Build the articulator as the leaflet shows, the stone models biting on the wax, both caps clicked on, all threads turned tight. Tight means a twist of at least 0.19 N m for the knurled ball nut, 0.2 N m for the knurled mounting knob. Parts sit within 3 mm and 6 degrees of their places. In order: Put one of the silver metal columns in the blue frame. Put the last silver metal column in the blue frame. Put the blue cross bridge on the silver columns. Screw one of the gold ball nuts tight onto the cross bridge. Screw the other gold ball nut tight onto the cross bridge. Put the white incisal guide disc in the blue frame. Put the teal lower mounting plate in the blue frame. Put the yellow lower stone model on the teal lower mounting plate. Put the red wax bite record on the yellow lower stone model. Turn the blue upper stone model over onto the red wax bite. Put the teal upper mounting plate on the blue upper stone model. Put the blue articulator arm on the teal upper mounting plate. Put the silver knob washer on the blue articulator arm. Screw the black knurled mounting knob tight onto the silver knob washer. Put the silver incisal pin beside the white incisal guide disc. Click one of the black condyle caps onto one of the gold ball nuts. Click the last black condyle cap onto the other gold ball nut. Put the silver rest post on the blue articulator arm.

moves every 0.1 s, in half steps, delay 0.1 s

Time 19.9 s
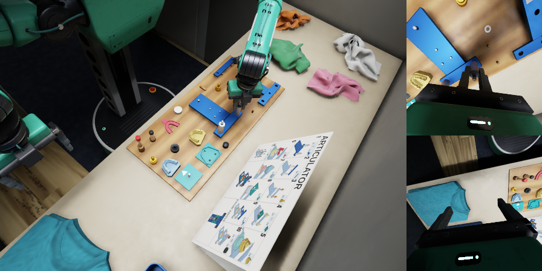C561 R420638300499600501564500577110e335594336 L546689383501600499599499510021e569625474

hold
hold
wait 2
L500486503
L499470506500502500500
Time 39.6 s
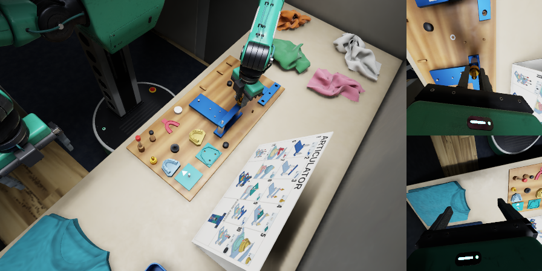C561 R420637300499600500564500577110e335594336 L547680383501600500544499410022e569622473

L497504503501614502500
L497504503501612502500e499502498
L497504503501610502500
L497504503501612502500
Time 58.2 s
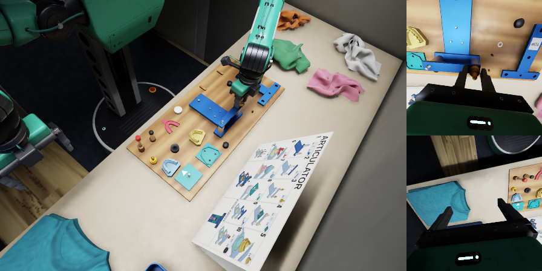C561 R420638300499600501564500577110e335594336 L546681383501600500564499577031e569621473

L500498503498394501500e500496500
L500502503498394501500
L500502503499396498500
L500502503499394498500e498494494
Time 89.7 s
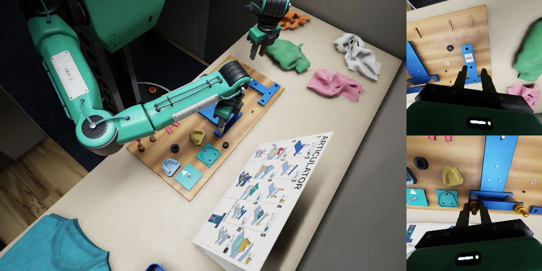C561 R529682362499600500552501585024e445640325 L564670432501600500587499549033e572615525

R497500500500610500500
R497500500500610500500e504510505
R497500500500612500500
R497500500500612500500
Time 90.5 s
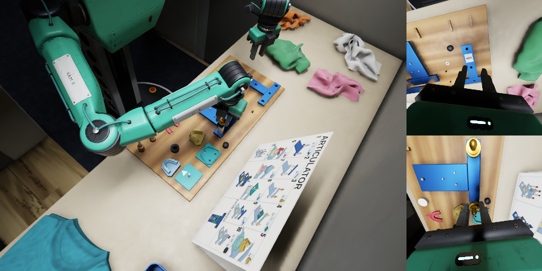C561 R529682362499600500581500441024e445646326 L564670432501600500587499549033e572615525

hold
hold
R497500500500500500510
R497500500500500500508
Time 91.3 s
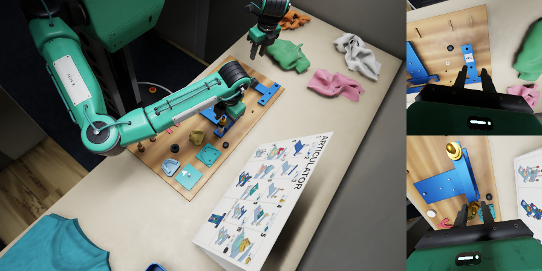C561 R529682362499600500569500427032e445647327 L564670432501600500587499549033e572615525

R498500501499416498500
R497500500500400500500e501476494
R498500501500396500500
R497500500500394500500
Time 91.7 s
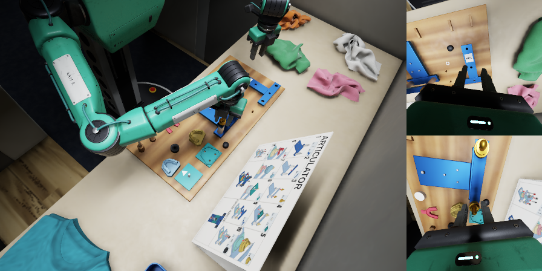C561 R529682362500600500595500470032e445645326 L564670432501600500587499549033e572615525

R498502501500394500500
R498502501500396500500
R497500500500396500500e499482496
R497500500500394500500
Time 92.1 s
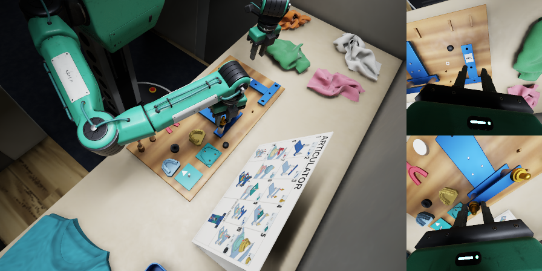C561 R529682362500600500589500546032e445642325 L564670432501600500587499549033e572615525

R497500500500394500500
R498500501500396500500
R497500500500394500500
R497502500500396500500e500484497
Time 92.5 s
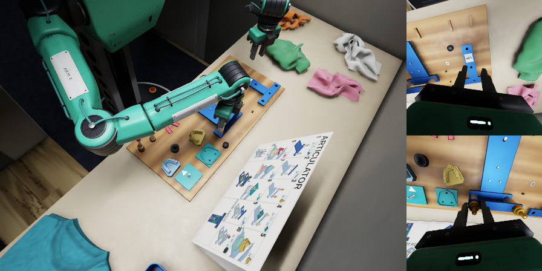C561 R529682362500600500530500595032e445639325 L564670432501600500587499549033e572615525

R497502500499394498500
R498500501499394498500
R498500501500394500500
R498502501500394500500
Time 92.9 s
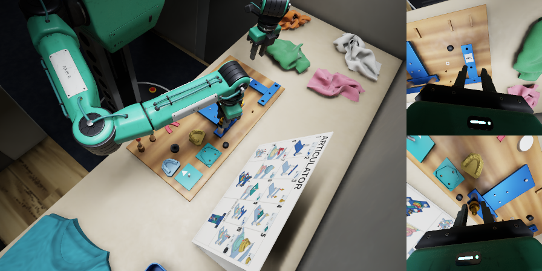C561 R529682362500600500454500589032e444637324 L564670432501600500587499549033e572615525

R498502501500394500500e503488500
R497500500499396498500
R497500500499394498500
R498502501500394500500
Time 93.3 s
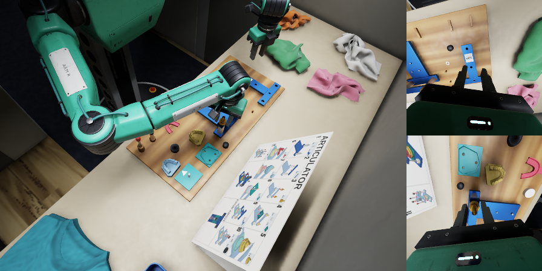C561 R529682362500600500405500530032e444635324 L564670432501600500587499549033e572615525

R498500501500394500500e507488502
R498500501500394500500
R497500500499394498500
R497502500499396498500
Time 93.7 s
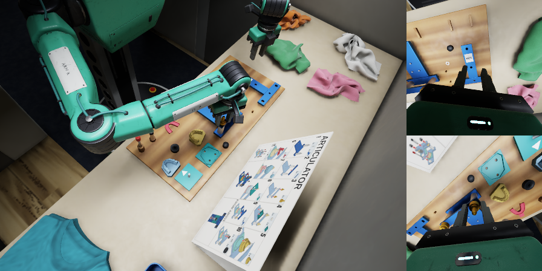C561 R529682362499600500411499454032e444633324 L564670432501600500587499549033e572615525

R497500500500394500500e503488500
R498500501500392500500
R498500501500402500500
R498502501500440500500
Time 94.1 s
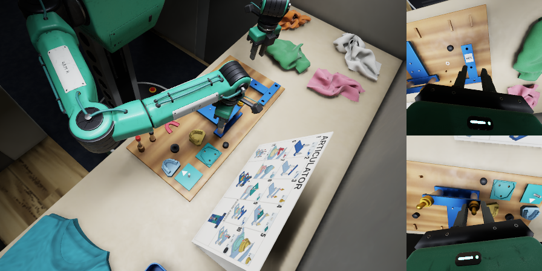C561 R529682362499600500471500404032e444632323 L564670432501600500587499549033e572615525

hold
hold
R497500500500500500468
hold
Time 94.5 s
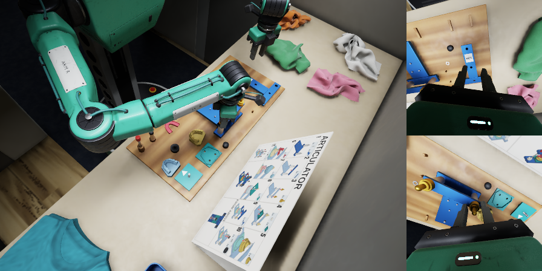C561 R529682362499600500497500400032e445632323 L564670432501600500587499549033e572615525

hold
hold
R497500500499502498500
R497502500500516500500
R497502500500536500500
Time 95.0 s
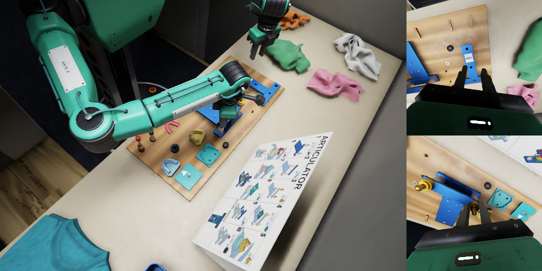C561 R529682362500600500495500400024e444632323 L564670432501600500587499549033e572615525

R497502500500566500500e500500500
R497502500500594500500
R497502500500608500500
R498502501500610500500e501506502
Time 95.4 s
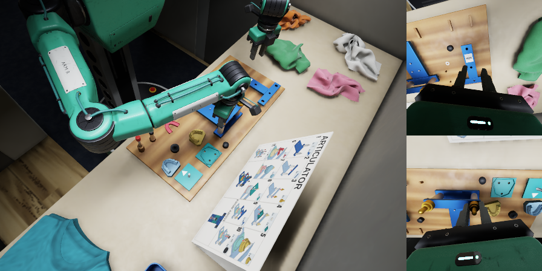C561 R529682362499600500443499418024e444632323 L564670432501600500587499549033e572615525

R498502501500610500500
R498502501500612500500
R498502501500612500500
R498502501500610500500e501504502
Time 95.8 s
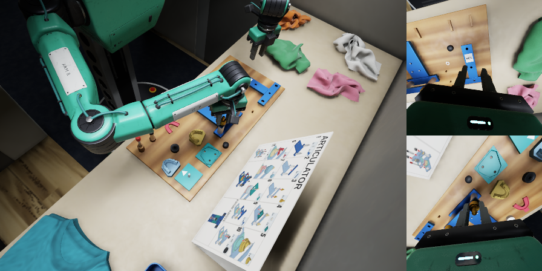C561 R529682362499600500401499485024e444634324 L564670432501600500587499549033e572615525

R498502501500610500500
R498502501500610500500
R498502501500612500500
R498502501500610500500e501506502
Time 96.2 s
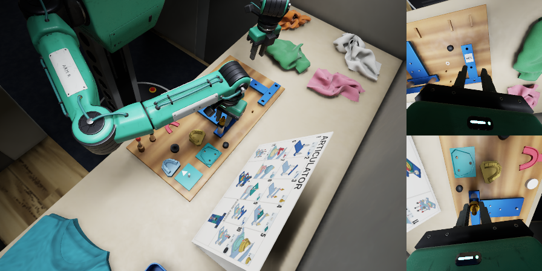C561 R529682362499600500416500555024e444636324 L564670432501600500587499549033e572615525

R498502501500612500500
R498502501500610500500
R498502501500612500500
R498502501500612500500e503508503
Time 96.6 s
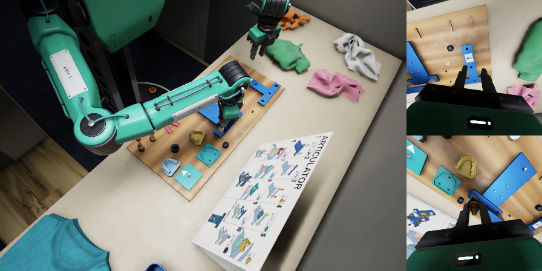C561 R529682362499600499483500599024e445638324 L564670432501600500587499549033e572615525

R500502500500610500500
R500502500500610500500
R497502500500612500500
R497502500499612498500e500512503
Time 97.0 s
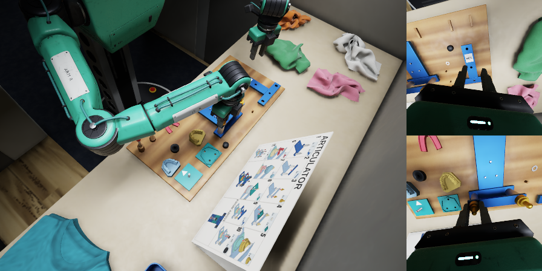C561 R529682362499600500569501573024e445640325 L564670432501600500587499549033e572615525

R497502500500610500500
R497502500500610500500
R497502500500612500500e500512503
R497500500500612500500
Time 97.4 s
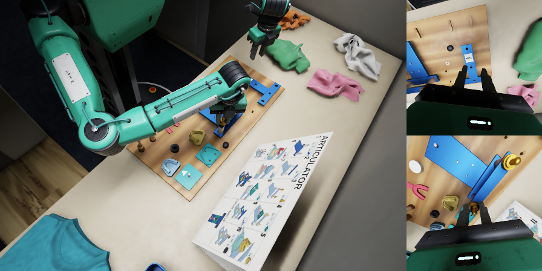C561 R529682362499600500600501499024e445644326 L564670432501600500587499549033e572615525

R497500500500610500500
R497500500500602500500
R497500500500564500500
R497500500500524500500
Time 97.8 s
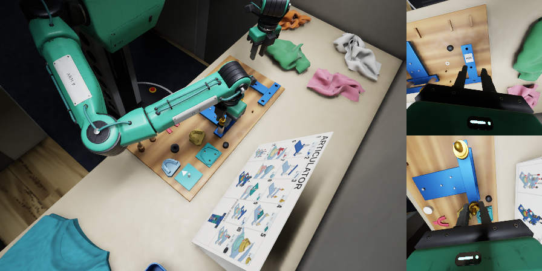C561 R529682362499600500572500430024e445647327 L564670432501600500587499549033e572615525

hold
hold
R497500500500500500510
R497500500500500500508
